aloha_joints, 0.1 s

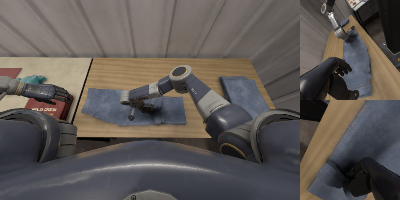R joints -20 63 -111 60 74 -94 0, 307 -31 869, -1 -95 -31, 0 31 -95, 2, tips 14 32 125, 23 48 125, 3 50 125, -13 47 122, -28 49 109. L joints 100 77 -88 77 113 -97 -102, 298 481 1043, 0 0 -100, -17 99 0, 55, tips 15 -12 125, 21 -81 125, 4 -82 125, -12 -82 121, -28 -84 109. Torso joints 699. Base. Head 0 66. Camera 92 3 1537, 41 0 -91, 0 -100 0
[1.748, 1.345, -1.536, 1.347, 1.975, -1.699, -1.772, 0.57, 0.015, -0.012, 0.125, 0.021, -0.081, 0.125, 0.004, -0.082, 0.125, -0.012, -0.082, 0.121, -0.028, -0.084, 0.109, -0.351, 1.096, -1.936, 1.048, 1.296, -1.648, 0.005, 0.02, 0.014, 0.032, 0.125, 0.023, 0.048, 0.125, 0.003, 0.050, 0.125, -0.013, 0.047, 0.122, -0.028, 0.049, 0.109, 0.699, 0.000, 0.000, 0.000, 0.001, 1.150]

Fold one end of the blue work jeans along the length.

[1.748, 1.345, -1.536, 1.347, 1.974, -1.699, -1.772, 0.58, 0.015, -0.011, 0.125, 0.021, -0.082, 0.125, 0.004, -0.082, 0.125, -0.012, -0.082, 0.122, -0.028, -0.084, 0.109, -0.354, 1.097, -1.934, 1.045, 1.297, -1.650, 0.005, 0.00, 0.016, 0.047, 0.120, 0.021, 0.044, 0.123, 0.004, 0.049, 0.123, -0.013, 0.052, 0.122, -0.029, 0.054, 0.110, 0.699, 0.000, 0.000, 0.000, 0.001, 1.149]
